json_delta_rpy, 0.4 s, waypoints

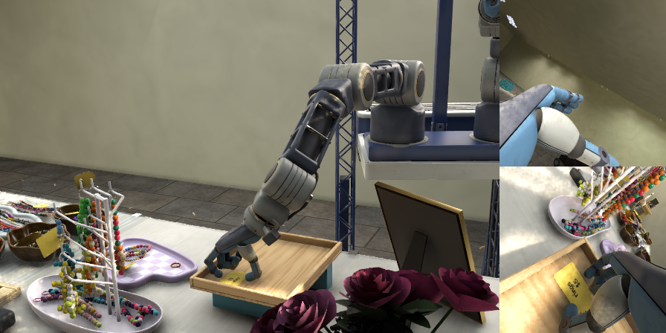R 799 -499 67, 0 0 -100, -17 -98 0, 28, tips 13 11 91, 13 67 91, 5 36 62, -9 34 56. L 667 -73 581, 53 -84 15, -77 -54 -34, 81, tips 13 10 103, 18 -89 104, 3 -89 105, -11 -90 102. Camera 1799 -338 583, -95 -12 -28, -11 99 -4

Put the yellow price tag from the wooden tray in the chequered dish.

{"right": {"position": {"x": 0.6, "y": 0.1, "z": -1.3}, "rotation": {"roll": -0.1, "pitch": -0.2, "yaw": 0.0}, "grip": 0.27, "thumb": {"thumb_x": 0.8, "thumb_y": 5.1, "thumb_z": -0.6}, "index": {"index_x": 1.0, "index_y": -7.9, "index_z": 0.4}, "middle": {"middle_x": 0.0, "middle_y": 0.1, "middle_z": -1.3}, "ring": {"ring_x": 0.0, "ring_y": 0.0, "ring_z": 0.1}}, "left": {"position": {"x": 0.2, "y": 0.3, "z": 0.0}, "rotation": {"roll": -0.1, "pitch": -0.1, "yaw": 0.0}}}
